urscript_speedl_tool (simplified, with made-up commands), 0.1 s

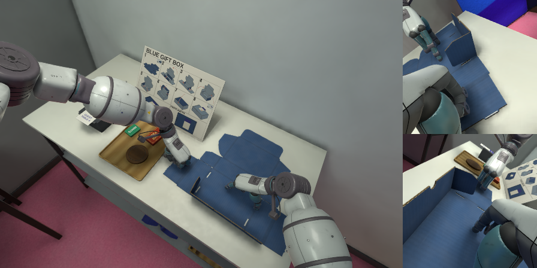R 214 865 346, -1 100 1, -81 -2 59, 82, tips 21 -14 151, 22 122 155, 8 54 93. L -47 887 491, -6 100 5, -82 -8 57, 5, tips 24 -24 133, 30 -44 90, 8 -55 93. Camera 883, 5 80 60, 100 -7 0

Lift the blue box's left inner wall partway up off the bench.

right: speedl(in_tool([0.000, 0.000, 0.000, 0.00, 0.00, 0.00]), a=5)
right: rq_move(111)
right: set_thumb([0.000, 0.000, 0.000])
right: set_index([0.000, 0.000, 0.000])
right: set_middle([0.000, 0.000, 0.000])
left: speedl(in_tool([-0.004, -0.023, -0.002, 0.00, 0.00, 0.00]), a=5)
left: rq_move(244)
left: set_thumb([0.000, 0.000, 0.000])
left: set_index([0.000, 0.000, 0.000])
left: set_middle([0.000, 0.000, 0.000])
